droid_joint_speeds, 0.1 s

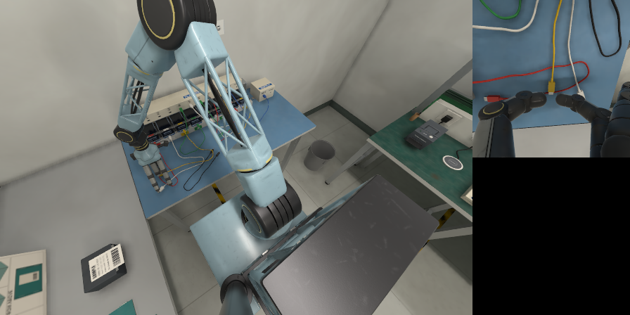R joints 1 40 33 116 -31 38 -121, 569 250 863, -8 1 -100, -99 13 8, 15, tips 0 -20 158, 30 125 157, 0 18 160, -30 125 157. Torso joints 494. Base. Camera -3 165 1631, 44 -31 -85, -57 -82 0

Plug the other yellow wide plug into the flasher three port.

[0.01, -0.03, 0.02, 0.03, -0.04, -0.04, 0.00, 0.90, 0.000, 0.000, 0.000, 0.000, 0.000, 0.000, 0.000, 0.000, 0.000, 0.000, 0.000, 0.000, -0.006, 0.000, 0.000, 0.00]
